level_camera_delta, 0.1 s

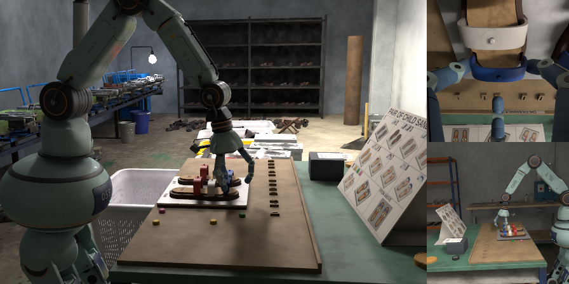R 53 367 1182, 20 98 -3, 59 -9 80, 71, tips 0 -46 147, 40 25 147, -33 19 146. Base. Camera 1299, 0 21 98, 100 1 0

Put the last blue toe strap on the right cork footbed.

R500500500500500500485t500506500i495490499m500500500 B500500500
